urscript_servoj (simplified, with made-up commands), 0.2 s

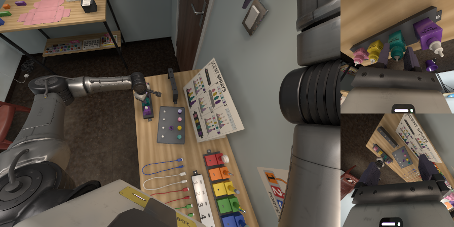R joints 106 -6 -62 41 75 -107 47, 641 44 591, 22 10 -97, 0 -99 -10, 94. L joints 60 56 -86 102 69 -74 -42, 472 315 97, 0 0 -100, -100 2 0, 37. Torso joints 387. Base. Head 24 69. Camera 211 23 750, 33 15 -93, 40 -91 0
right: servoj([1.8568, -0.1064, -1.0800, 0.7135, 1.3058, -1.8611, 0.8206])
right: rq_move(0)
left: servoj([1.0545, 0.9785, -1.4968, 1.7850, 1.2076, -1.2879, -0.7386])
left: rq_move(156)
set_torso([0.387])
set_base([0.000, 0.000, 0.0000])
set_head([0.4154, 1.2014])

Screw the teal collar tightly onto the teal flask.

right: servoj([1.8573, -0.1070, -1.0800, 0.7122, 1.3057, -1.8609, 0.8199])
left: servoj([1.0160, 0.9752, -1.4430, 1.7846, 1.1918, -1.3120, -0.2512])
set_base([0.000, 0.000, 0.0001])
